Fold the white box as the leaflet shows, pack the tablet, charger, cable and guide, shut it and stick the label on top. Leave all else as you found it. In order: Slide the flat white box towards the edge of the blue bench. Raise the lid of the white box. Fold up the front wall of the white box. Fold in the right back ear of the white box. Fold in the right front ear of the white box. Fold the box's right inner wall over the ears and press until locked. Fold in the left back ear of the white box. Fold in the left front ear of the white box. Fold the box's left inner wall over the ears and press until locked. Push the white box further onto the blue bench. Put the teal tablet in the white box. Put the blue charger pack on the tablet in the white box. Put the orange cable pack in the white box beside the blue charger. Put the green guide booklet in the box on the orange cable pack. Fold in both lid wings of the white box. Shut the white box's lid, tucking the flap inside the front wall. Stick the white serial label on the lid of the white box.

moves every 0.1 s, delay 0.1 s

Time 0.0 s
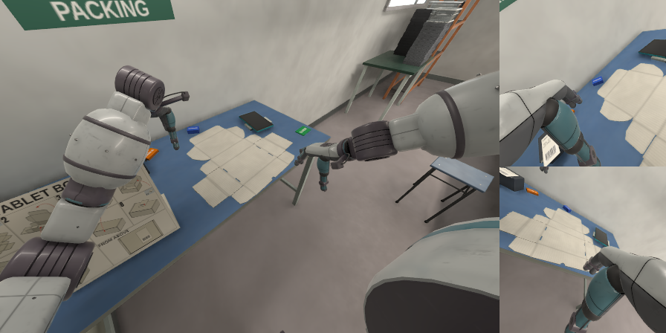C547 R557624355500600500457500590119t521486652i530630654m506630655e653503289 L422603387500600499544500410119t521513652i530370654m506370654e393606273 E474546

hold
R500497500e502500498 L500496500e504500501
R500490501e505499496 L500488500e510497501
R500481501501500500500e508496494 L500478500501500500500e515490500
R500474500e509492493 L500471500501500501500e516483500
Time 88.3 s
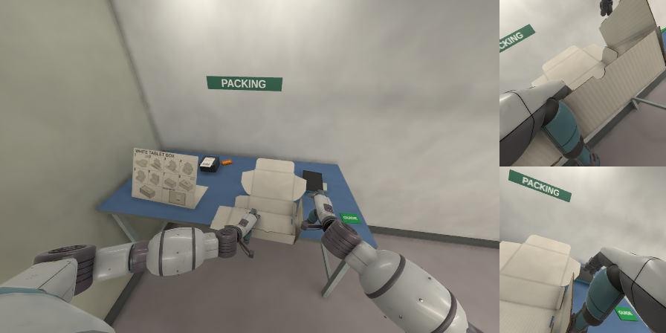C536 R565653374487584552538456581116t522492652i529627654m506630655e632631232 L501695380516592536461539417119t522509652i530370653m506370655e376626302 E517536

R504509506492497515500t501499499
R504511506491497516500t502499499e512485504
R504510507491496517500t503499500e512483505
R504510506491496517500
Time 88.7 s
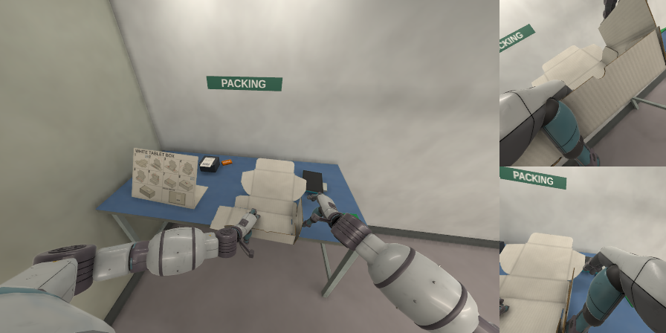C536 R566657376467585541542474587117t523492651i529627654m506630655e636626233 L501695380515592535461539417119t522509652i530370653m506370654e376626302 E517536

R504510506491496517500 Lm499518502
R504512506490496517500
R504511507491496516500
R503511506491497516500
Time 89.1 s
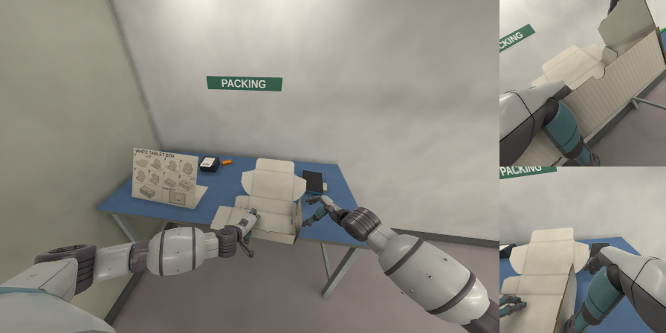C536 R566661377444578527540497592117t525491652i529627654m506630655e640620236 L501695380516592535461539417119t522509652i530370653m506370654e376626302 E517536

R503512506491497517500
R503512507490497516500t500501500
R504512511489497515500
R503513516488498514500
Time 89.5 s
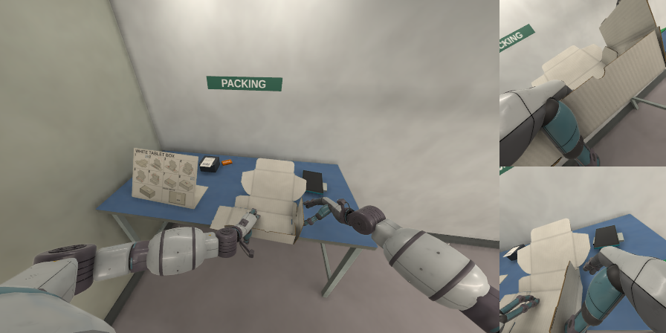C536 R567665379425565514533518593117t525491651i529627654m506630655e642615240 L501695380516592535461539417119t522509652i530370653m505370654e376626302 E517536

R504514523486499512500 Lm500518503
R503515529484500510500
R503515532484500509500t499500500
R503516531484499509500
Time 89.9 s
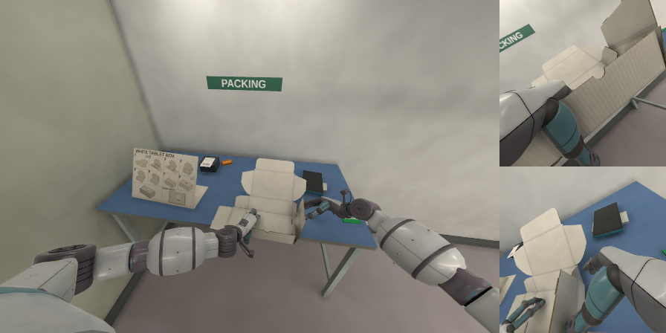C536 R568670387414551501525542587117t524491651i529627654m506630655e635617252 L501695380516592535461539417119t522509652i530370653m505369654e376626302 E517536

R500514527486497509500
R496511522490494509500
R492508516494491510500
R488505510497489511500 Lm500518502
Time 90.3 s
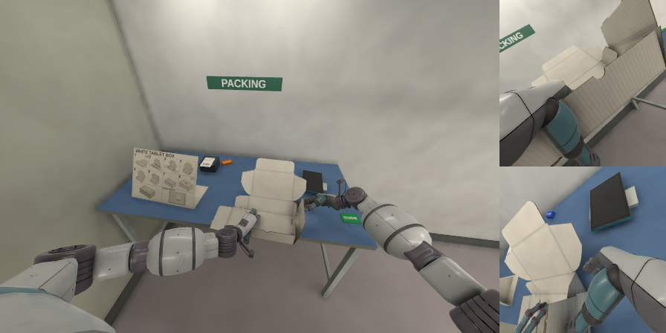C536 R568674398408536487513561578117t523491651i529627654m506630655e621619271 L501695380516592536461539417119t522509652i530370653m506370655e376626302 E517536

R485501502500491511500
R484499494503494510500
R485497484504500508500e509515478 Lm500518502
R485496477503507506500i501503499e523519459
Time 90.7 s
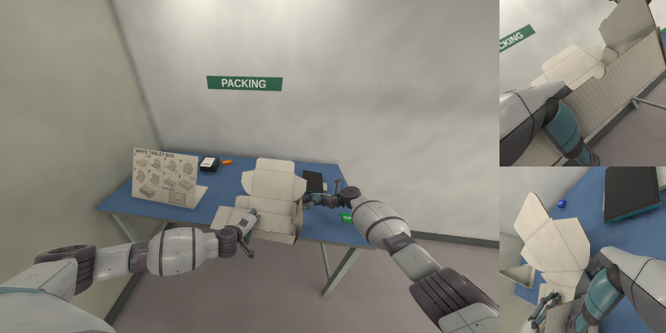C536 R562674398406520474492562578117t523491651i529627654m506630655e610621280 L501695380516592536461539417118t522509652i530370653m506370655e376626302 E517536

R487496478500511502500e526517454
R488496485499513499500i501503499e523510460
R490498492499513498500
R491499496499510497500i500502499
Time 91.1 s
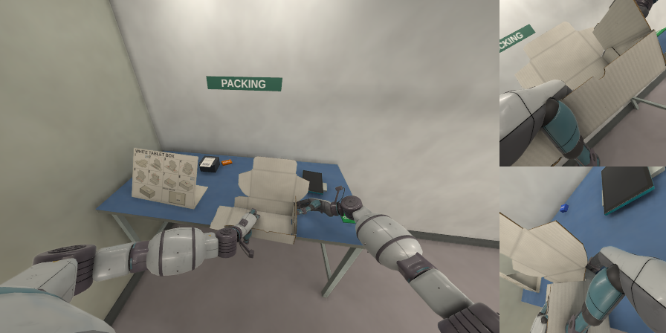C536 R556672391402517487500560580118t523491651i530629654m506631655e620627263 L500695380516592536461539417119t522509652i530370653m506370655e376626302 E517536

R494501498499505498500
R496501500
hold
hold
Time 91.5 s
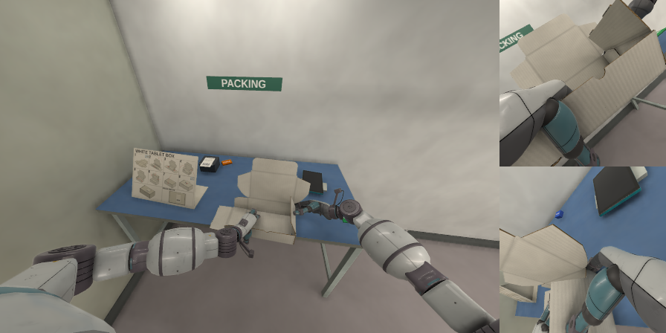C536 R555672390402520496509560579117t522492651i530628654m506631655e623627258 L501695380516592536461539417118t522509652i530370653m506370655e376626302 E517536

Rm500498500
Ri500504499 Lm500517502
Ri500505498
R497501500500502499500i500503499
R495501499501504497500i500499500
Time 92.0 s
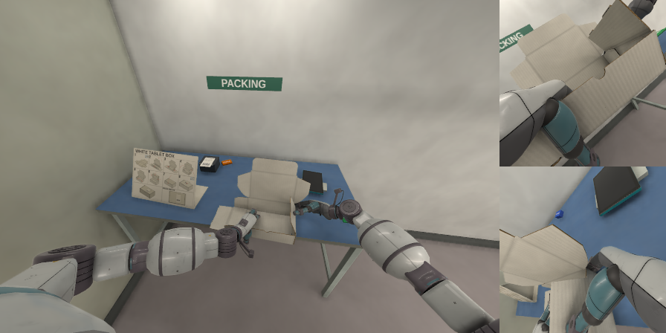C536 R555672390402520496509560579118t522492651i530631653m506630654e623627258 L501695380516592536461539417118t522509652i530370653m506370655e376626302 E517536

R493503498503507494500
R490504497506510492500
R488506495509511490500t501499500
R488507494510511489500
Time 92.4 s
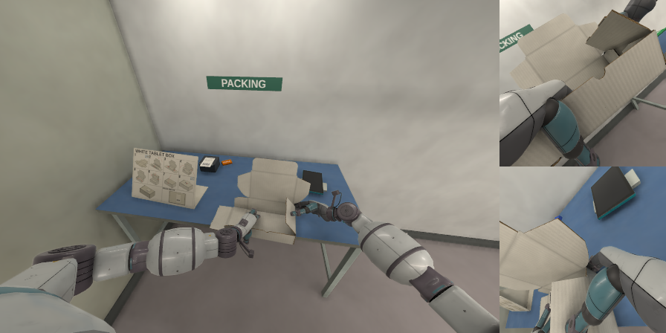C536 R553672390404527506520555581117t523492652i530629653m506630654e627626254 L501695380516592536461539417118t522509652i530370653m506370655e376626302 E517536

R489508495511508488500m500501500 Lt501500500
R491508495512504487500t498500500
R493508496511502485500
R495508496509501484500t496500500
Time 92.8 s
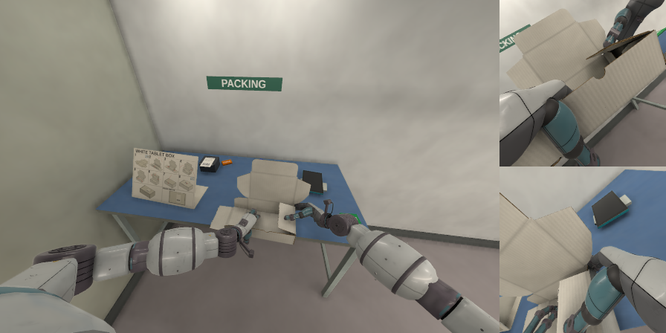C536 R550675388411541522538537585118t527492652i530631653m506630655e630626248 L501695380516592536461539417119t523509652i530370653m506370654e376626302 E517536

R497506495507503484500t494499500
R499504493505507485500t491499500i501498501e486524481
R502502492505512486500t488499499e480531475
R504501491504515488500t488498499e474535473
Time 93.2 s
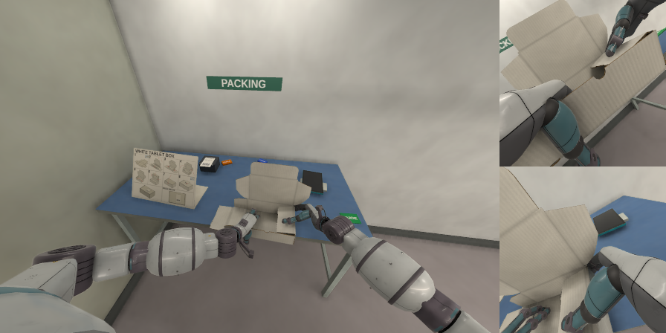C536 R550677386423556530548522585116t531494652i529630653m506630654e627632243 L501695380516592536461539417119t523509652i530370653m506370655e376626302 E517536

R505502490504517488500t487498499i502498500e470536474
R506504490504517487500t486498499i501500500
R506505491502516487500t484499499i500501500
R505506493500516486500t482499499
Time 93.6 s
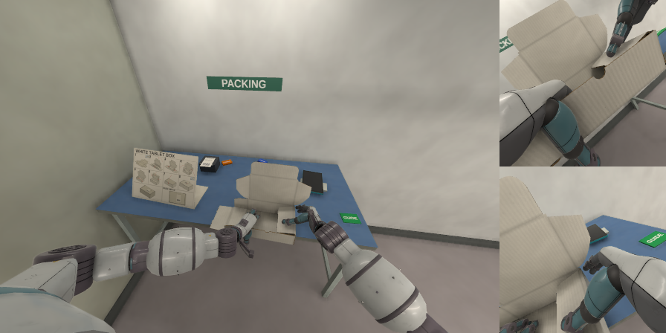C536 R553675383440565547569511572116t532493652i531628654m506631654e617644234 L501695380516592535461539417119t523509652i530370653m506369654e376626302 E517536

R505507494499515486500t481500499i499500500 Lt499500500
R504508495499513486500t480502499
R503509497499509488500t479503499e484509503
R502510499499505490500t478504499 Lm500518501
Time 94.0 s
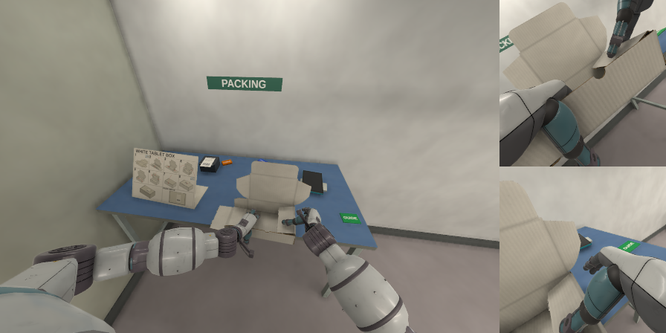C536 R556674380461573556583502555119t533489651i530629654m506631654e606652233 L501695380516592535461539417119t522509652i530370653m506369654e376626303 E517536

R502511501500503492500t477505499
Rt476505499
Rt475506499 Li500501500m500519502
Rt474506499
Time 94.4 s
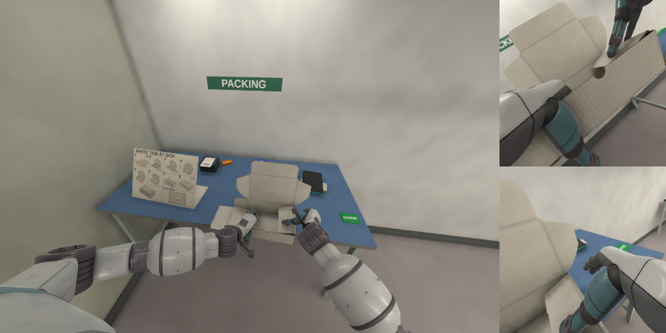C536 R557674380467575557586500550119t532488651i530629653m506631654e604653234 L501696380515592535461538416119t522509652i530369653m506368654e376626303 E517536

Rt472507499
Rt472507499 Li500502501m500520502
Rt470508498
Rt470508498
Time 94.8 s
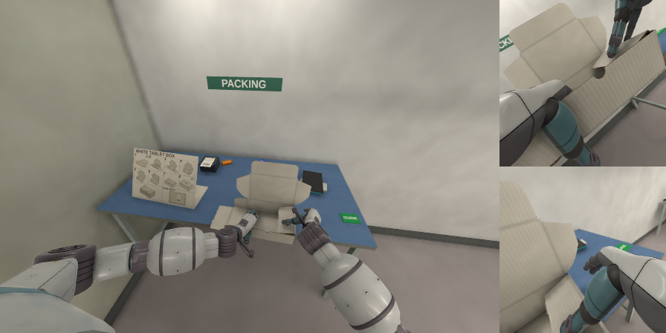C536 R557674380467575557587501550119t530488651i530629653m506631654e604653234 L501695380516592535461538416119t522509652i530370653m506369654e376626303 E517536

Rt469508497 Lt500499500
Rt468508497 Lm500521503
Rt468508497
Rt468508496 Lm499521503
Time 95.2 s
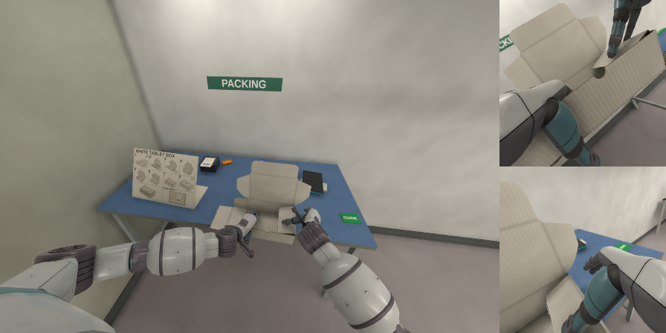C536 R556673380467575557587501549119t528488651i530629653m506631654e604653235 L501695380516592535461538416118t522508652i530370654m506369654e376626303 E517536

Rt468508496 Li500501500
Rt471507496
Rt475506497
Rt471507496 Lm500521502
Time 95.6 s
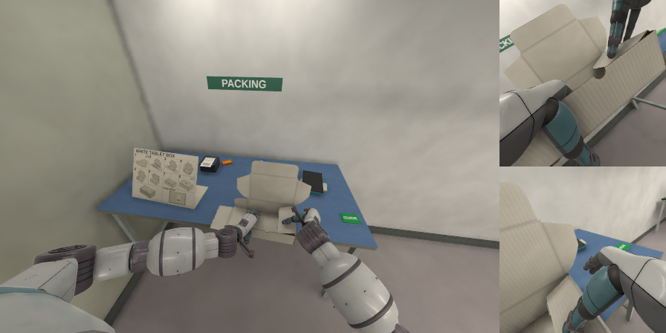C536 R556673380467575557587501549119t526489652i530629653m506631654e603653235 L501695380516592536461539417118t522509651i530371654m506369655e376626303 E517536

Rt473506497
Rt473506497
Rt475506497 Li500501500
Rt476505497 Li500502500
Rt477505498 Li500504501
Rt479504498 Li500507502
Rt480504498 Li500508503
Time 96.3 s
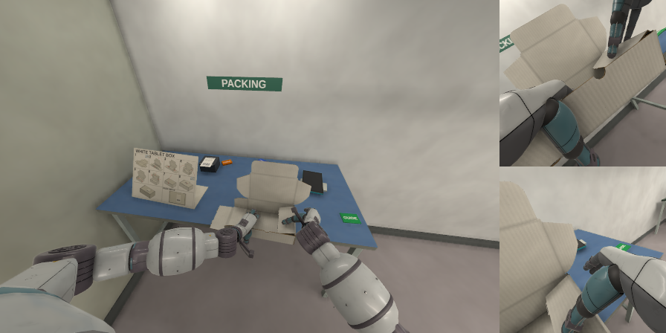C536 R557674380467575557587500549119t528489652i530629653m506631654e603653235 L501695380516592536461539417117t522509651i530372654m506369655e376626303 E517536

Rt481504498 Li500509503
Rt496500499
Rt501498499 Li500506501
Rt503498500
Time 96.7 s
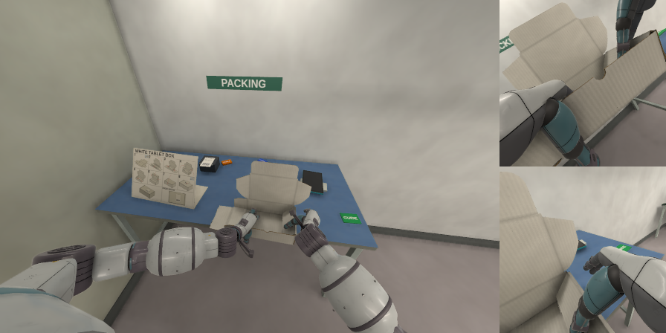C536 R557676379470576557587497550118t515492651i530629653m506631654e603653233 L501695380516592536461539417114t522508651i530376655m506372655e376626302 E517536

Rt505499500 Li499504501
Rt502500500 Lt501500500m499517501
Rt505500500 Li499505501
Rt503501500 Lm500516501
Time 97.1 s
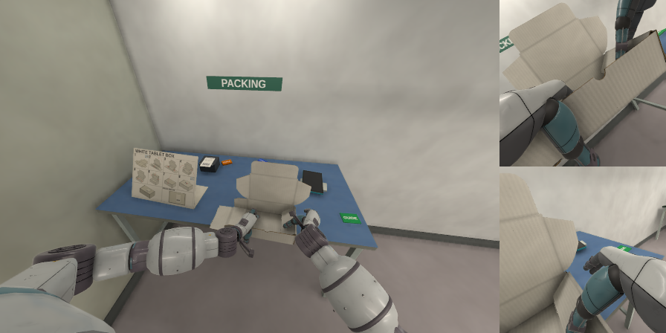C536 R557676379470576558586495550119t521489651i530629653m506631654e603653233 L501695380516592536461539417114t523508652i529376655m506372655e376626302 E517536

Rt497502500
Rt498503501 Li500506501m500515501
Rt495503501 Lm500514501
Rt497502500 Li500507502
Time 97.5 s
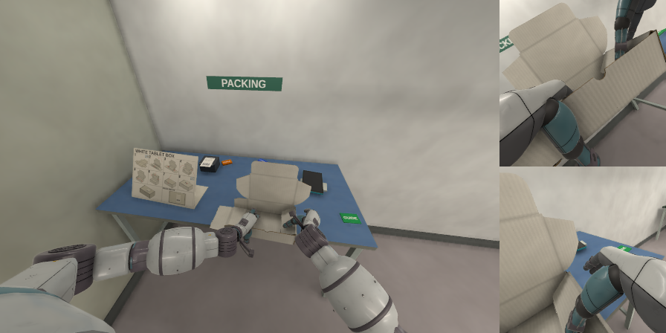C536 R557676379471576558586495550119t522490651i530629653m506631654e603653233 L501695380516592535461539417114t523508651i529376655m506372655e376626302 E517536

Rt500502500 Li500508502m500514501
Rt497502500 Li500509502m500513501
Rt498502500 Li500510502
Rt499502501
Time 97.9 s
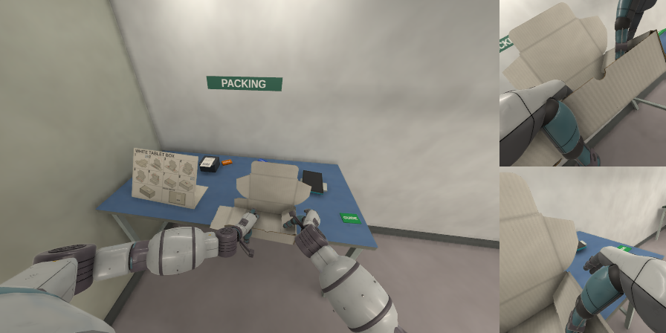C536 R557676379471576558586495550119t521490651i530629653m506631654e603653233 L501695380516592535461539417114t523508651i530376655m506372655e376626302 E517536

Rt500502500 Li500510502m499512501
Rt503501500 Li500511502
Rt497502500 Lm499511501
hold
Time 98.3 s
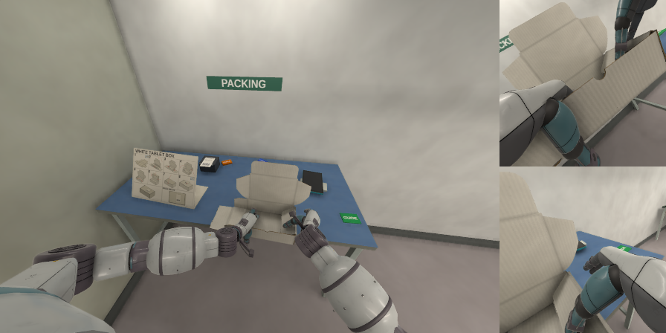C536 R557676379471576557586495550119t523490651i530629653m506631654e603653233 L501695380516592535461539417114t523508651i530376655m506372655e376626302 E517536

Rt498502501 Lm500510501
Rt497502500
Rt498502500
Rt502501500 Lm499509501
Rt497502500 Li499512503
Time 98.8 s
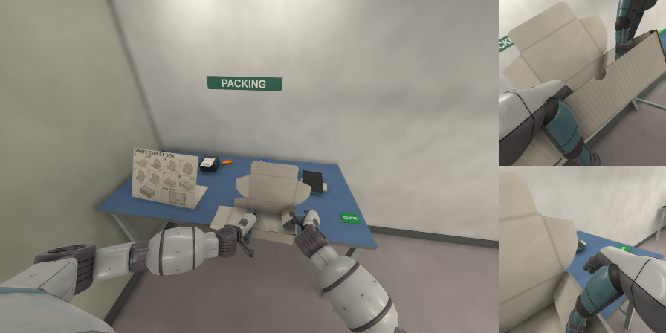C536 R557676379471576557586495550119t521490651i530629653m506631654e603653233 L501695380516592535461539416114t523509651i530376655m506372654e376626302 E517536

Rt499501500
Rt499502501 Lm499509502
Rt497502500 Lm500508502
Li500512502
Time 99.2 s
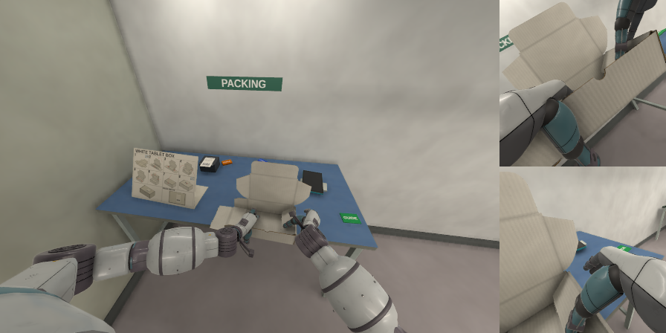C536 R557676379471576557586495550119t522490651i530629653m506631654e603653233 L501695380516592535461539416115t523509651i529376655m505371654e376626302 E517536

Rt502501500
Rt498501501 Lm500508501
Rt496502501 Lm500507501
Rt496502500
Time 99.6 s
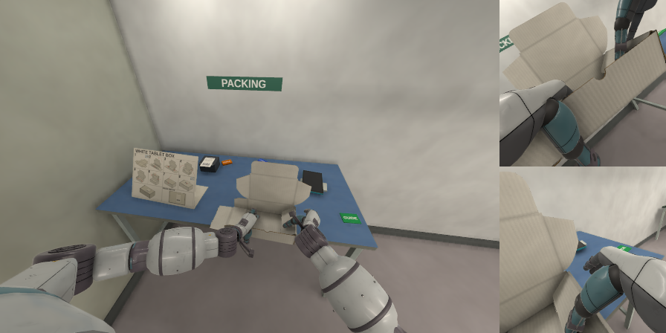C536 R557677379471576557586495550119t523490651i530629653m506631654e603653233 L501695380516592535461539416114t523508651i530376655m506371655e376626302 E517536

Rt499502500
Rt497502500 Lm500506501
Rt498501500
Rt502501500
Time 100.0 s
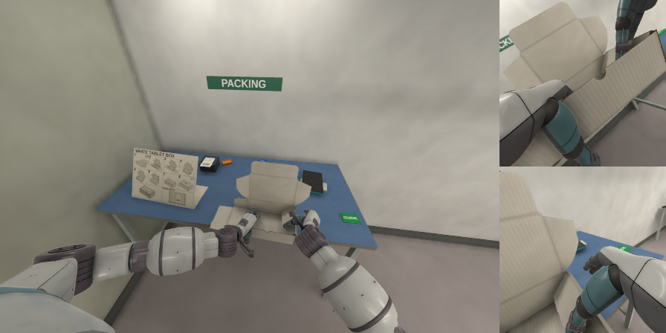C536 R557677379471576557586495550119t521490651i530629653m506631654e603653233 L501695380516592535461539416115t523508651i530376655m506371655e376626302 E517536

Rt498501500
Rt502501500 Lm499505502
Rt496502500
Rt497502500
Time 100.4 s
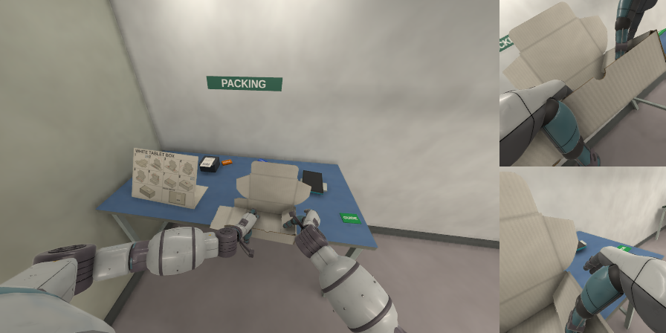C536 R557677379471576557586495550119t523490651i530629653m506631654e603653233 L501695380516592535461539416115t523508651i530375655m506371655e376626302 E517536

Rt496502500
Lm500505501
Rt499501501
Rt497501500 Lm500504501
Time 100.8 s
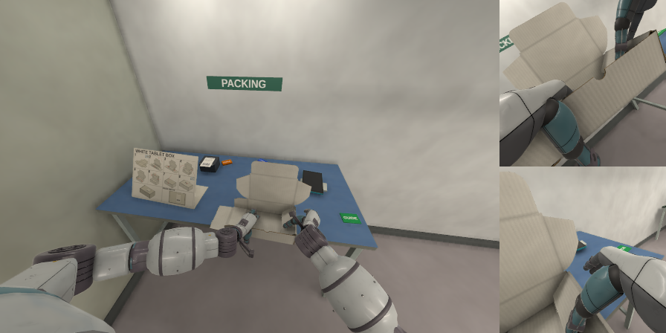C536 R557677379471576558586495550119t522490651i530629653m506631654e603653233 L501695380516592535461539416115t523508652i530375655m506371655e376626302 E517536

Rt502501500
Rt496502500 Lm499504501
Rt499501500
Rt496502500 Lm499504501
Rt499501500
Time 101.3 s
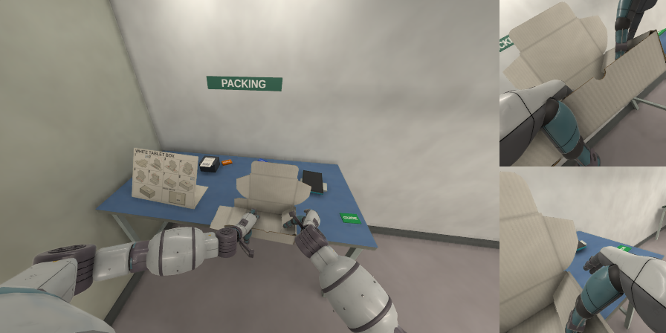C536 R557677379471576557586495550119t522490651i530629653m506631654e603653233 L501695380516592535461539416115t523508652i530375655m506371655e376626302 E517536

Rt497502500 Lm499503501
Rt502501500
Rt497502500
Rt498501500
Lm500503501
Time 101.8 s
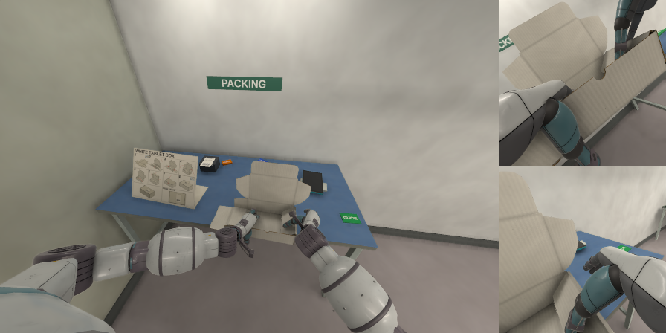C536 R557677379471576558586495550119t523490651i530629653m506631654e603653233 L501695380516592535461539416115t523508652i530375655m506370655e376626302 E517536

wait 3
Rt496502500
Lm499502501
Rt499501500
Rt497502500
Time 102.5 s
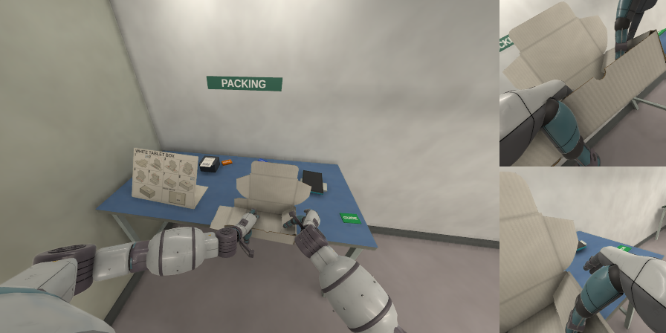C536 R557677379471576558586495550119t522490651i530629653m506631654e603653233 L501695380516592535461539416115t523508652i530375655m506370654e376626302 E517536

hold
Rt502501501
hold
Rt498501500
hold
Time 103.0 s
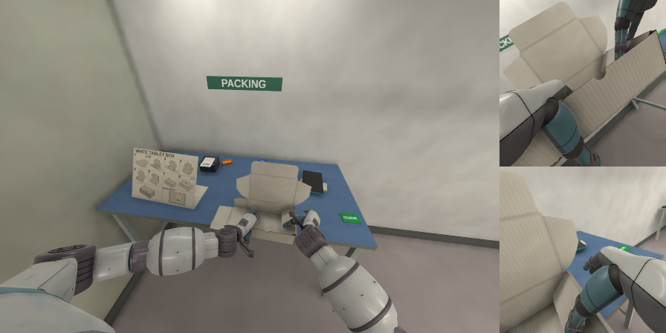C536 R557677379471576557586495550119t524490651i530629653m506631654e603653233 L501695380516592535461538416116t523508652i530375655m506370655e376626302 E517536

hold
Rt495502500 Li500513503
Rt498502500
Rt496502500
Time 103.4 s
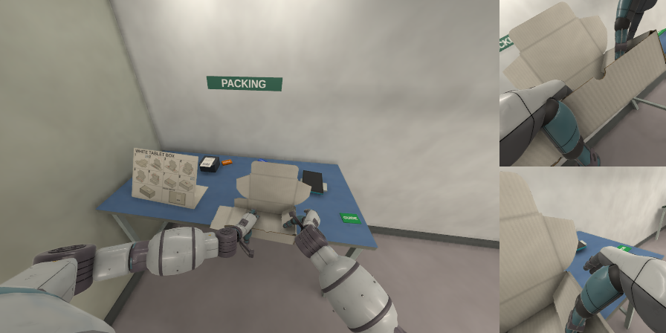C536 R557677379471576558586495550119t522490651i530629653m506631654e603653233 L501695380516592535461538416116t523508651i530375655m506370655e376626302 E517536

Rt497501500 Li500514503m500502500
Rt499501500
Rt497501500
Rt498501500
Rt502501501 Lm500503501
Rt499501500
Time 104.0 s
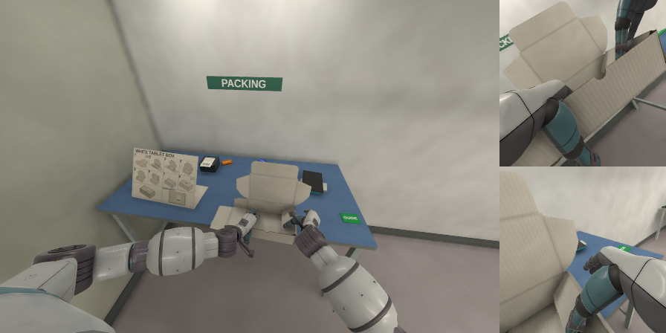C536 R557677379471576558586495550119t522490651i530629653m506631654e603653233 L501695380516592535461538416116t523509651i530374655m506369654e376626302 E517536

Rt496502500
Rt496502500
Rt496502500
Rt499501500
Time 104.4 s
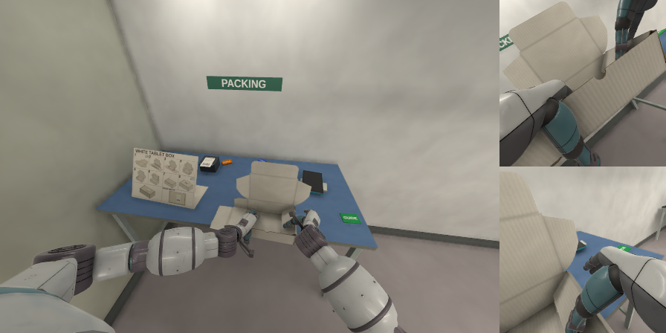C536 R557677379471576558586495550119t522491651i530629653m506631654e603653233 L501695380516592535461538416116t523509651i530374655m506369654e376626302 E517536

Rt497501500
Rt498501500
Rt502501500 Lm500503501
Rt498501500
Rt496502500
hold
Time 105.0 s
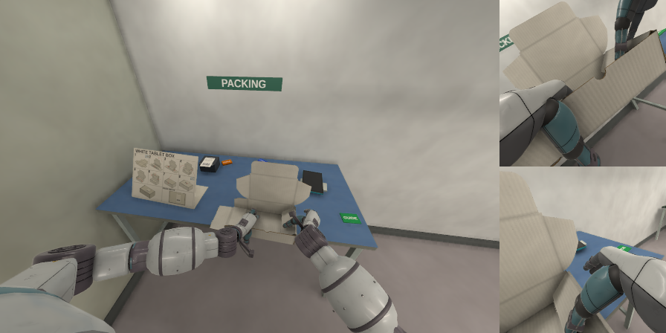C536 R557677379471576558586495550119t523490651i530629653m506631654e603653233 L501695380516592535461538416116t523509651i530374655m506369654e376626302 E517536

Rt499501500
Rt497501500 Li499514503
Rt498501500
Rt502501500
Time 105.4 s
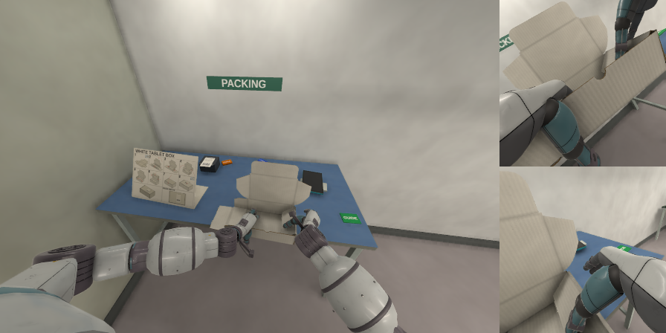C536 R557677379471576558586495550119t522490651i530629653m506631654e603653233 L501695380516592535461538416116t523509651i530374655m506369654e376626302 E517536

Rt498501500 Li499513503
Rt496502500
hold
hold
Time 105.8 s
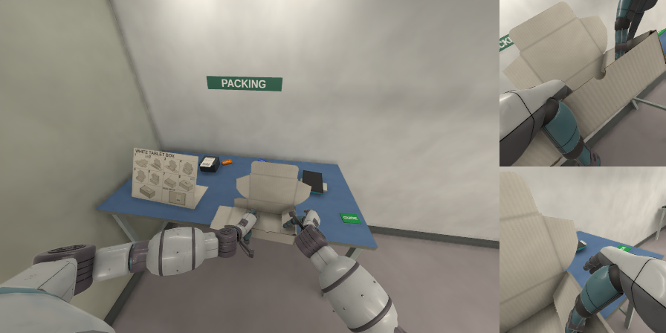C536 R557677379471576558586495550119t522490651i530629653m506631654e603653233 L501695380516592535461538416116t523509651i530374655m506369654e376626302 E517536

Rt499501500
Rt497501500 Lm500504502
Rt498501500
Rt502501501 Lt499500500m500504501
Rt497502500
Rt497501500
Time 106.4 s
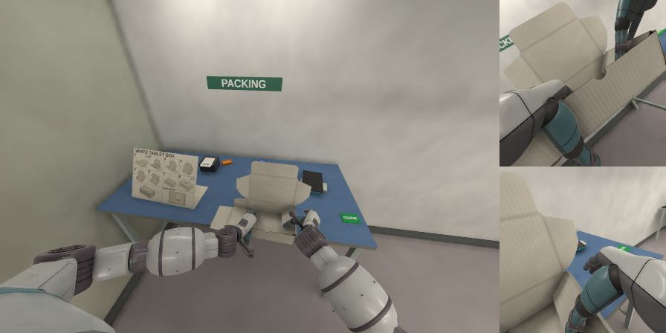C536 R557677379471576558586495550119t523490651i530629653m506631654e603653233 L501695380516592535461539416116t523509651i530375655m506370655e376626302 E517536

Rt497501500 Li500513503
Rt496502500
Rt497502500
Rt499501500
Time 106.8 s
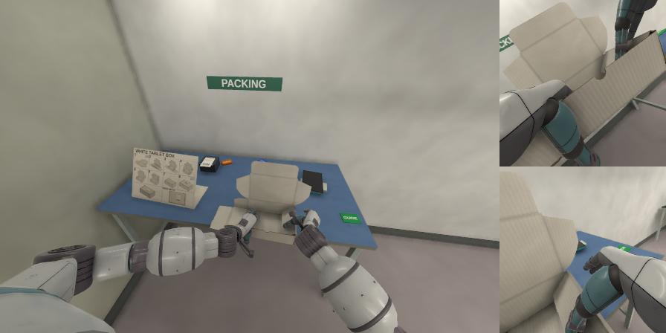C536 R557677379471576558586495550119t522491651i530629653m506631654e603653233 L501695380516592535461539416116t523509651i530375655m506370655e376626302 E517536

Rt497501500
Rt499501500 Li500512502
Rt496502500
Rt497501500
Rt499501500
Rt498501500 Li500513503
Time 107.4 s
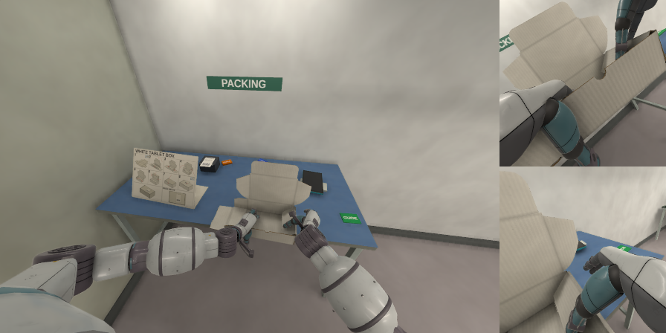C536 R557677379471576558586495550119t521491651i530629653m506631654e603653233 L501695380516592535461539416116t523509651i530375654m506370655e376626302 E517536

Rt499501500
Rt496502500
Rt497501500 Li499514503
Rt499501500
Rt498501500
Rt499501500 Lt501500500
Rt496502500 Lm500504500
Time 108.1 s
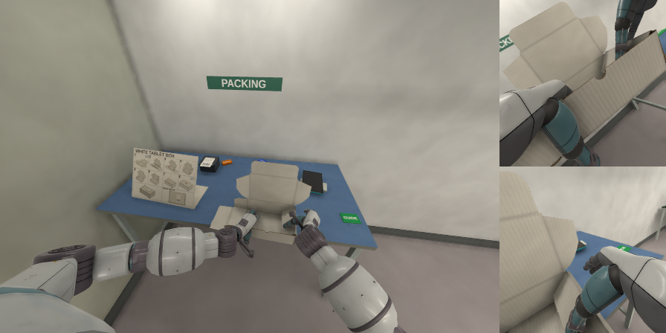C536 R557677379471576558586495550119t522490651i530629653m506631654e603653233 L501695380516592535461539416116t523509651i530375655m506370655e376626302 E517536

Rt497501500
Rt499501500
Rt498501500 Lm500504501
Rt499501500
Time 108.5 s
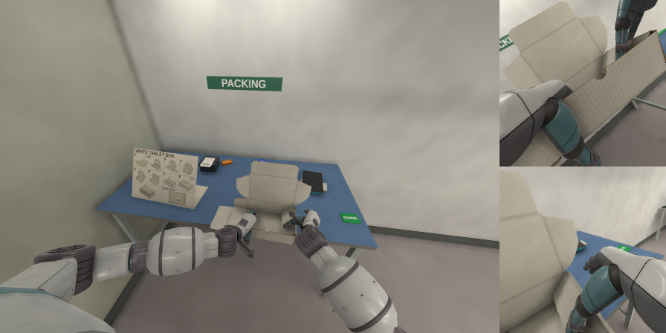C536 R557677379471576558586495550119t522490651i530629653m506631654e603653233 L501695380516592535461538416116t523509651i530375655m506370654e376626302 E517536

Rt496502500
Rt497501500 Lt499500500
Rt500501500
Rt498501500
Rt499501500
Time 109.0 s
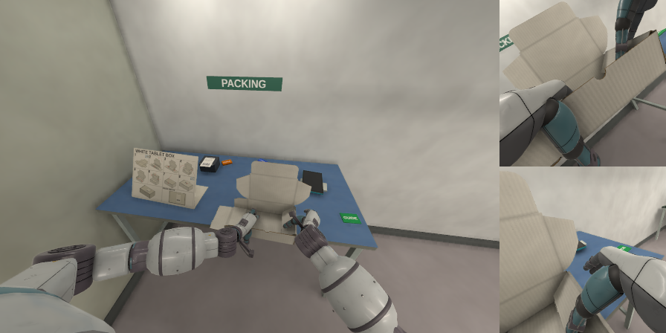C536 R557677379471576558586495550119t522491651i530629653m506631654e603653233 L501695380516592535461538416116t523509651i530375655m506370654e376626302 E517536

Rt496502500
Rt497502500
Rt499501501
Rt498501500
